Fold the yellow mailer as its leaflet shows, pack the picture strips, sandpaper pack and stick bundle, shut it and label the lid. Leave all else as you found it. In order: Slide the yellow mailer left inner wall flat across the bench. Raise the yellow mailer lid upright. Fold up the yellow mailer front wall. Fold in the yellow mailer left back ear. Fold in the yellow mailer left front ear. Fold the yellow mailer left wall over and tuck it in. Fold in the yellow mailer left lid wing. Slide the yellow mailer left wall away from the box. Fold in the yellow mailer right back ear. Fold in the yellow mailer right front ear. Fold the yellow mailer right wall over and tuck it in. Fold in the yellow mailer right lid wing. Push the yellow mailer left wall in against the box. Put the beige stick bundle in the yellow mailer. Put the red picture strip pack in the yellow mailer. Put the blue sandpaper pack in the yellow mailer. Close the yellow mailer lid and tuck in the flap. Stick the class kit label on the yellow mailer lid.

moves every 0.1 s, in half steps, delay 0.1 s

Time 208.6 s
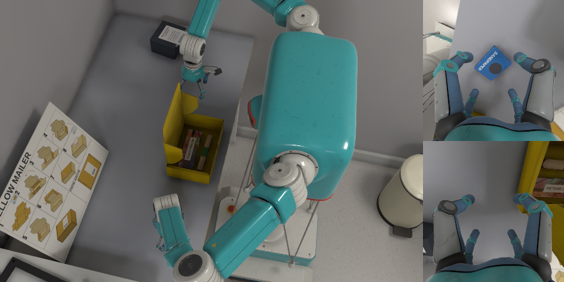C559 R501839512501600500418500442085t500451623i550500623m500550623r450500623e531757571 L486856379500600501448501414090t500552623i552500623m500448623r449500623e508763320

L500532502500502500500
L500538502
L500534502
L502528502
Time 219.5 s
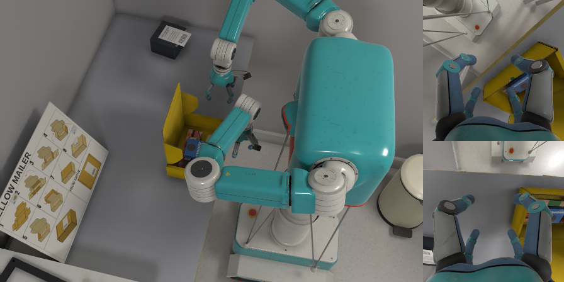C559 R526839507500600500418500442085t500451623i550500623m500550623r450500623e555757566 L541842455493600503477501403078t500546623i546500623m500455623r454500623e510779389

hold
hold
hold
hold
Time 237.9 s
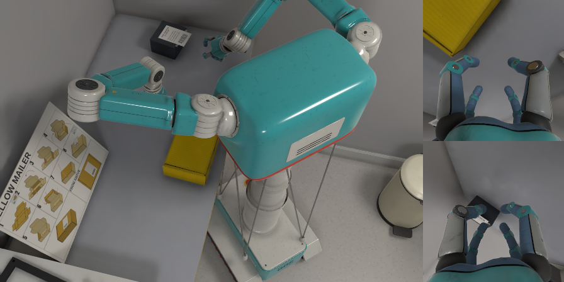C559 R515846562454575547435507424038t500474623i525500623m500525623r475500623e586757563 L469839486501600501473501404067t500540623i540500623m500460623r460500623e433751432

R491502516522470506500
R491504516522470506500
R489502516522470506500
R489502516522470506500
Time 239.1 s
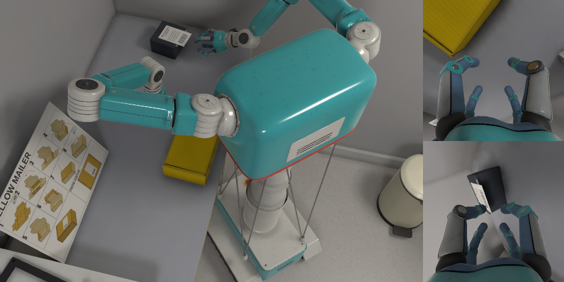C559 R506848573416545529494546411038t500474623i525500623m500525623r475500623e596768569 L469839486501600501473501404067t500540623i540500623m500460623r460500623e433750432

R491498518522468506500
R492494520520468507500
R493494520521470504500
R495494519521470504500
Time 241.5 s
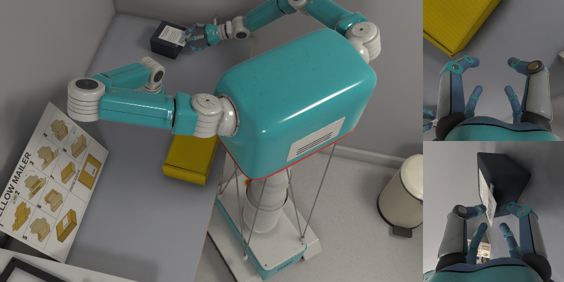C559 R494852581406535502523567429038t500474623i525500623m500525623r475500623e597784567 L469839486501600501473501404067t500540623i540500623m500460623r460500623e433750432

R486498503
hold
hold
R502496498t500505500i496500500m500496500r504500500
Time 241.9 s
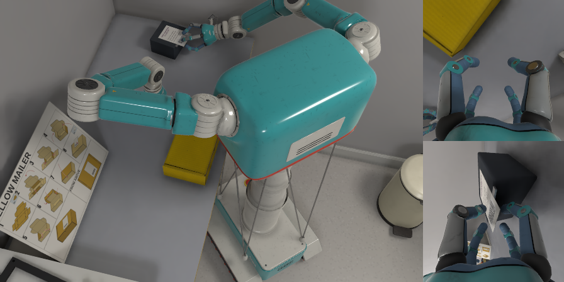C559 R492853581406535502523567429038t500474623i525500623m500525623r475500623e593785565 L469839486501600501473501404067t500540623i540500623m500460623r460500623e433750432

Rm500495500r505500500
Rt500505500i495500500r505500500
Rt500505500i495500500m500495500r505500500
Rt500505500i495500500m500495500r505500500
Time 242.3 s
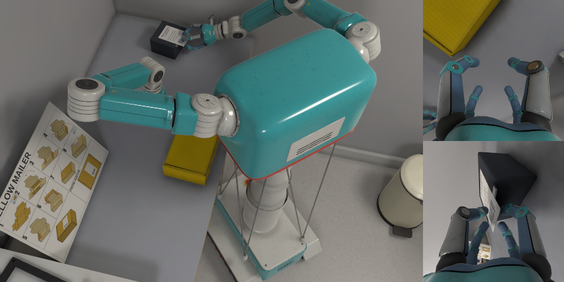C559 R492852581406535502523567429028t500480623i521500623m500521623r479500623e593785565 L469839486501600501473501404067t500540623i540500623m500460623r460500623e433750432

Rt500505500i495500500m500495500r505500500
Rt500505500i495500500m500495500r506500500
Rt500505500i495500500m500495500r506500500
Rt500505500i495500500m500495500r506500500
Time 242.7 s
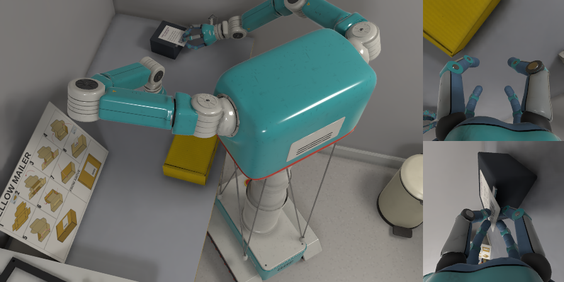C559 R492852581406535502523567429016t500486623i516500623m500516623r485500624e593785565 L469839486501600501473501404067t500540623i540500623m500460623r460500623e433750432

Rt500505500i495500500m500495500r506500500
Rt500505500i495500500m500495500r506500500
Rt500505500i495500500m500494500r506500500
Rt500500499i494500499m500494499r503500499
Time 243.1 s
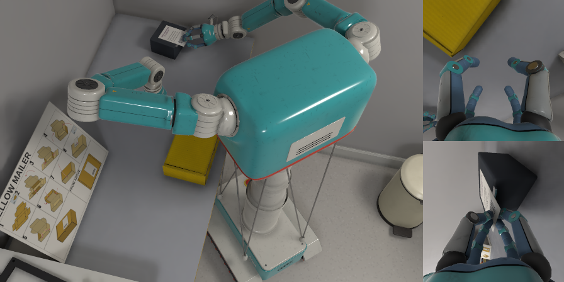C559 R492852581406535502523567429006t500491624i511500624m500510624r491500624e593785565 L469839486501600501473501404067t500540623i540500623m500460623r460500623e433750432

Ri494500499m500496499r501500498
Rt500506497i494500496m500493496r509500495
Rt500510495i490500493m500489493r515500492
Rt500510496i489500493m500488493r516500492
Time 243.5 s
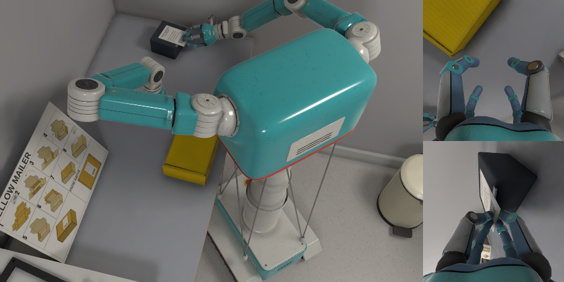C559 R492852581406535502523567429002t500492623i508500623m500508624r491500624e593785565 L469839486501600501473501404067t500540623i540500623m500460623r460500623e433750432

hold
R502498500t500509496i487500493m500487492r516500491
R504490499t500510494i485500491m500485490r518500489
R506482499t500511494i484500490m500484490r519500488
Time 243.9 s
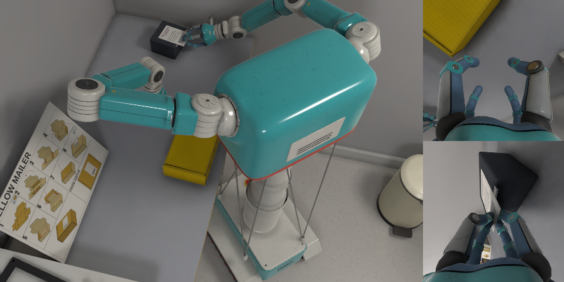C559 R492851581406535502523567429000t500494623i508500623m500507623r492500624e594784565 L469839486501600501473501404067t500540623i540500623m500460623r460500623e433750432

R510476498r520500488
R512466498r518500489
R507456497t500507496i490500494m499490494r513500492
R504452497m499490494
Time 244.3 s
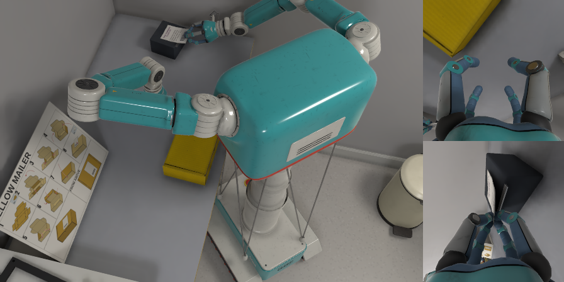C559 R493846581406535503523567429000t500494623i507500622m500507622r493500624e596781567 L469839486501600501473501404067t500540623i540500623m500460623r460500623e433750432

R504456497m499490494
R504466497m499490494
R502482498
hold
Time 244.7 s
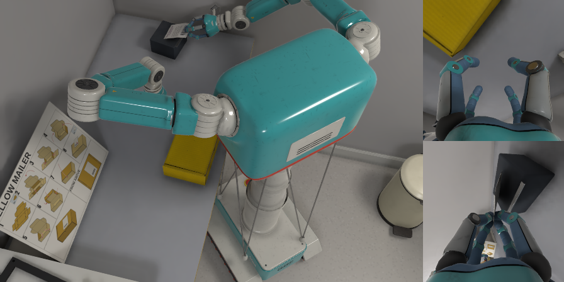C559 R494839581406535503523567429000t500494623i507500623m500507623r493500623e600775570 L469839486501600501473501404067t500540623i540500623m500460623r460500623e433750432

hold
R502496498
hold
hold
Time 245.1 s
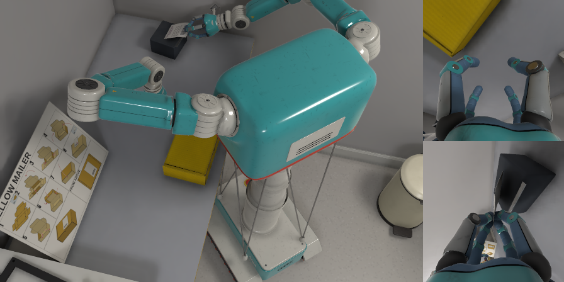C559 R494839581406535502523567429000t500494623i507500623m500507623r493500623e600775570 L469839486501600501473501404067t500540623i540500623m500460623r460500623e433750432

hold
hold
R500498500
hold
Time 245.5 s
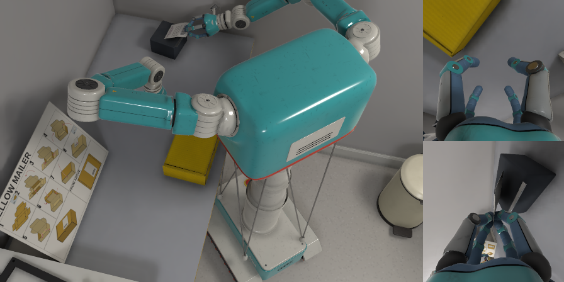C559 R494839581406535502523567429000t500494623i507500623m500507623r493500623e600775570 L469839486501600501473501404067t500540623i540500623m500460623r460500623e433750432

R502498500
hold
hold
hold
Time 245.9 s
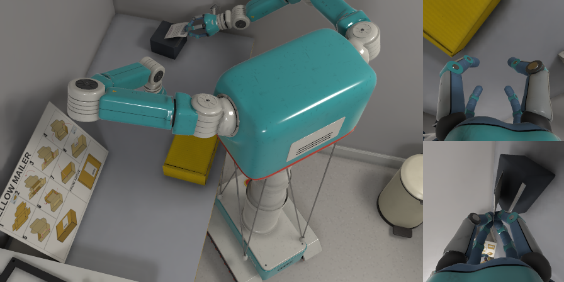C559 R494839581406535502523567429000t500494623i507500623m500507623r493500623e600775570 L469839486501600501473501404067t500540623i540500623m500460623r460500623e433750432

R501484494 L500496508500496498500t500498500i497500500m500503500r503500500
R502468489e503474506 L496494521497492496500t500493499i491500499m500509499r509500499
R501460482 L493490540493484495500t500498500i497500500m500503500r503500500
R501458473 L490488557491478494500t500493499i491500498m500509498r509500499
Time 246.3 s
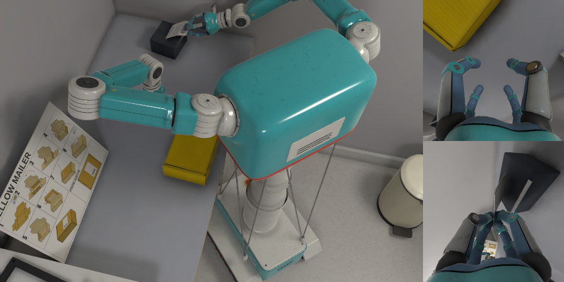C559 R494835580406535502523567429000t500494623i507500623m500507623r493500623e600772571 L468839490503600499477500403058t500537623i536500623m500465623r465500623e433751434

R500468459500502498500 L487488570490474492500t500501500i502500500m500498500r498500500
R497480442500506498500t500508495i490499494m499490494 L485488574490472490500m500497500
R493488420499508496500i490499494m499490494 L485488572490470490500
R492492406499510496500i490499494m499490494e429440460 L485486570490470492500
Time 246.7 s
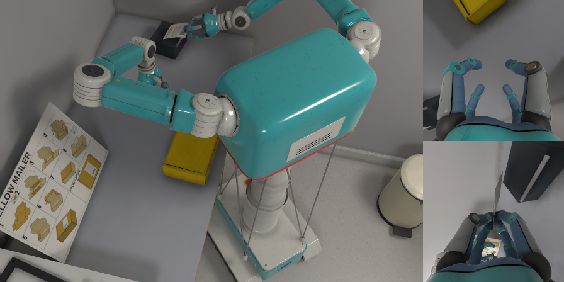C559 R494829569407536505522566428000t500494623i507500622m500507622r493500623e598762570 L465837505510599492497493400058t500536623i535500623m500465623r465500623e434752445

R493492400499512496500i490499494m499490494 L486488568490472492500
R493492400501514494500i490499495m499490495 L487488563493476493500
R493492400499514494500i490498495m499490495 L490492547495482495500
R495494409499512496500i490498495m499490495e443476448 L495494527497488496500
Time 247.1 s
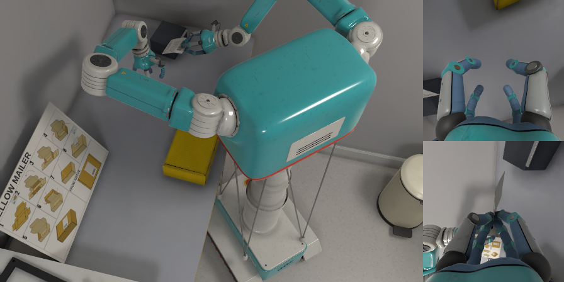C559 R492828548409539513518566427000t500494623i507500623m500507623r493500623e583750560 L462835519518598488516485402060t500537623i536500623m500463623r464500623e437756457

R495494430499508496500i490498494m499490495e455484456 L498496511
R496494456500504498500i490498494m499490495e472492471
R498494478i490498494m499490495
R501496494i490498494m499490494
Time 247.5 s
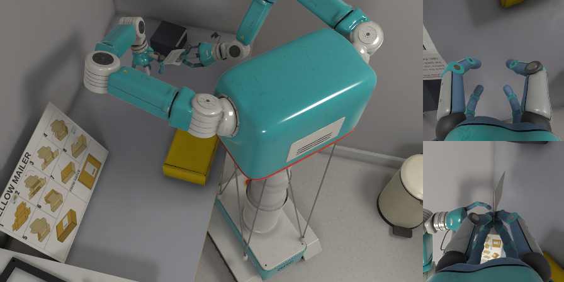C559 R491827535411541518515565426000t500494623i507500623m500507623r493500623e574746551 L462835522520597488520484403060t500537623i536500623m500463623r464500623e438757460

Ri490498494m499490494
Ri490498494m499490494
Ri490498494m499490494
Ri490498494m499490494 B493500505
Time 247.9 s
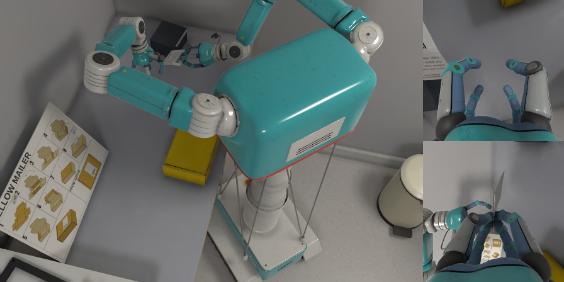C559 R491827535411541517515565425000t500494623i507500622m500507623r493500623e573746551 L462835522520597488520484403060t500537623i536500623m500463623r464500623e438757460

Ri490498494m499490494 B481500513
Ri490498494m499490494 B468500522
R504492489i490498494m499490495 B457500529
Ri490498494m499490495 B448500537
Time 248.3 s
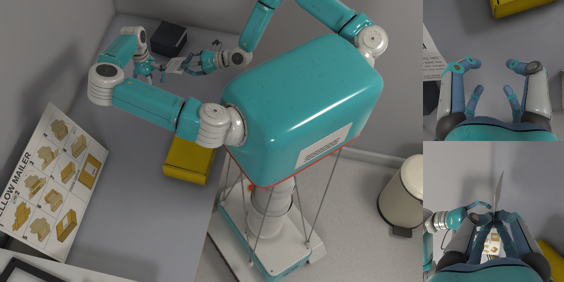C559 R494827523410541514518565426000t500494623i507500622m500507623r493500623e575746544 L465835509520597489523484404060t500537623i536500623m500463623r464500623e443756449

Ri490498494m499490494 L500498498 B442500544
R500498498i490498494m499490494 B439501549
Ri490498494m499490494 B439502551
Ri490498494m499490494 B443502554
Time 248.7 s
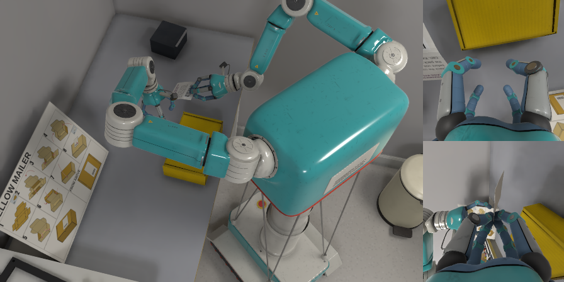C559 R504827491409541504526565428000t500494623i507500622m500507623r493500623e583746518 L477835473521597491533484407060t500537623i536500623m500463623r464500623e463757409

Ri490498494m499490494 L500498500 B450502555
Ri490498494m499490494 B459503553
Ri490498495m499490495 B469503546
Ri490498495m499490495 B482504539
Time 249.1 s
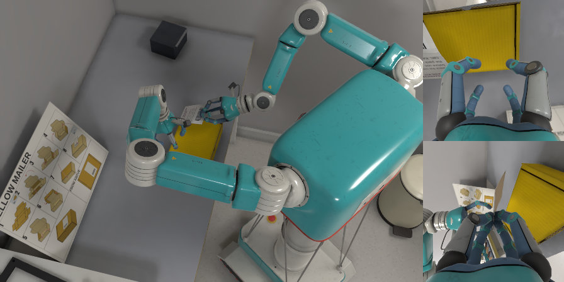C559 R511827472409541498531565430000t500494623i507500622m500507623r493500623e587746506 L485835452522597493540485409060t500537623i536500623m500463623r464500623e474756390

Ri490498495m499490495
Ri490498494m499490494
R501500504i490498494m499490494 L499500506
R506496501i490497494m499490494
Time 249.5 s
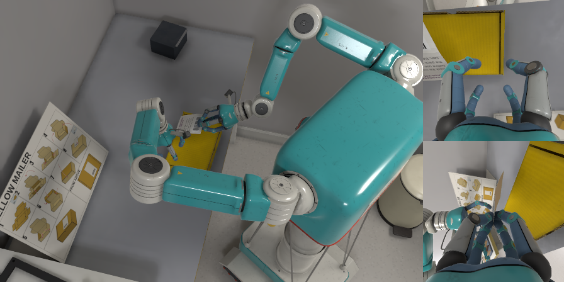C559 R508827465409541493535565432000t500494623i507500623m500507623r493500623e584746502 L483835444522597494545484412060t500537623i536500623m500463623r464500623e478756378

Ri490497494m499490494
Ri490497494m499490495
Ri490497494m499490495
Ri490497494m499490494
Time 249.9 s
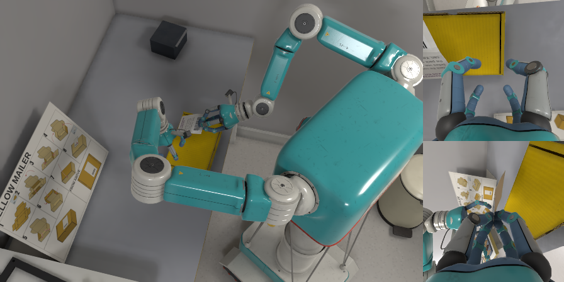C559 R509827465409541492535565432000t500494623i507500622m500507623r493500623e584746502 L484835444522597494545484412060t500537623i536500623m500463623r464500623e478757378

Ri490497494m499490494
R502496498i490497494m499490494
R502504500i490497494m499490494 B500500500
R502514498i490497494m499490494
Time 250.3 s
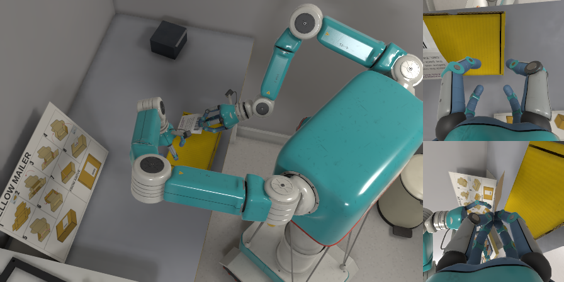C559 R509828465409541493535565432000t500494623i507500622m500507623r493500623e583747502 L484835444522597494545484412060t500537623i536500623m500463623r464500623e478757378

R502524498i490497494m499490494
R503528495i490497495m499490495
R505530495i490497495m499490495
R504532497i490497494m499490495
